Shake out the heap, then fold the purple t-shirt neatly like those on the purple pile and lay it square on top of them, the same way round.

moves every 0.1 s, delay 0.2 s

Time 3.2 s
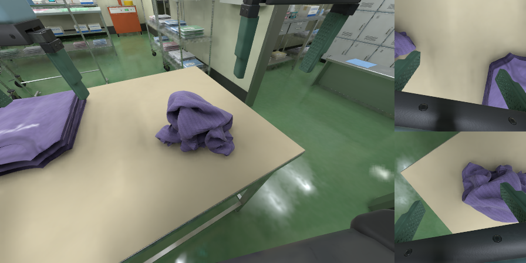C547 R532527308500600500401500483110e600501288 L435535301499600500402499482110e383506251 E490547

hold
E509500
E533500
E566500
E599500
E623501
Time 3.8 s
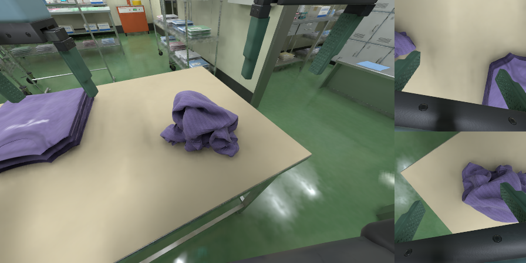C547 R537527305500600500400500490110e604501281 L440535306499600500401499489110e385506259 E494547

E633501
E628501
E607500
E574500
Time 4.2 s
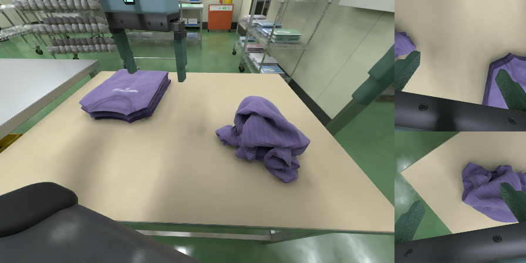C547 R569527277500600500409500541110e615501223 L484535326499600500408499539110e413506312 E523547

hold
hold
hold
hold
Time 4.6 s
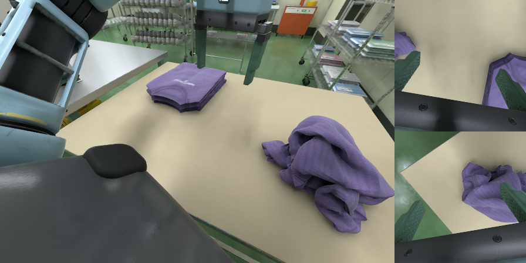C547 R579527254500600500426500567110e606501188 L515535326499600500425499566110e443506335 E541547

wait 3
E492501
E471506
E438512
E405518
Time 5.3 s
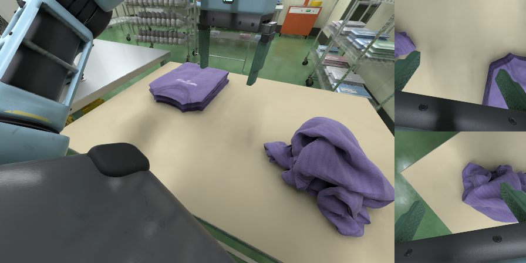C547 R580526253500600500426500568110e606501187 L515535326499600500425499566110e443506336 E542547

E378523
E364526
E363527
E378524
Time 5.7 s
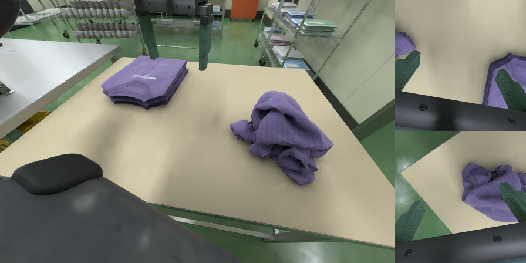C551 R568525280500600500408500539110e615500226 L482534326499600500407499537110e412505311 E522551

E405518
E441511
hold
hold
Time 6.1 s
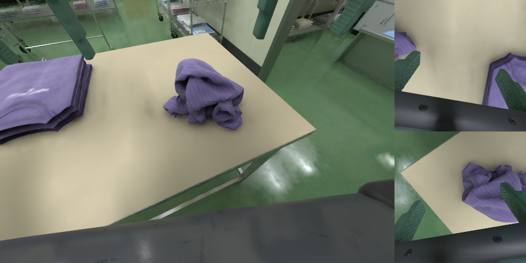C557 R533523309500600500401500485110e601498288 L436532305499600500401499484110e383503256 E491557

hold
hold
hold
hold
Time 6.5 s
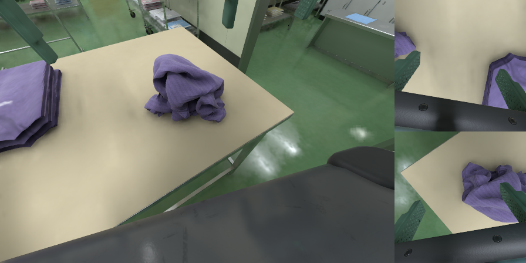C558 R525523312500600500403500475110e595498298 L429532298499600500403499474110e382503244 E485558

R491511499501500500460
R481522498503500501460
R477527498503500501460
R478526498503500501473
R478526498503500501500e488503506
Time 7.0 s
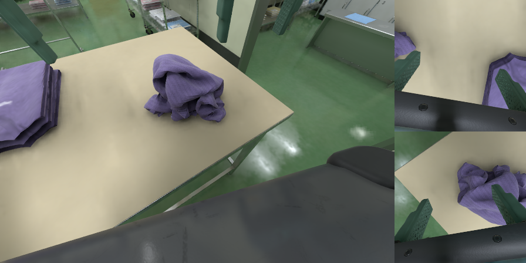C558 R520529312499600503403500475080e593499300 L429532298499600500403499474110e382503244 E485558

R478526498503499501500
R478526498503499501500
R478526498503500501500
R478525498503500501500
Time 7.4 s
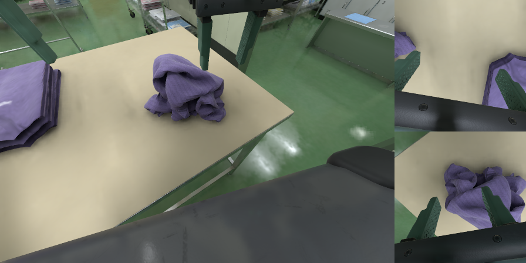C558 R511541311498600507403500475060e588501303 L429532298499600500403499474110e382503244 E485558

R478526498503500501500
R479526498503500501500e483505506
R479526498503500502500e482504505
R478525498504500502500
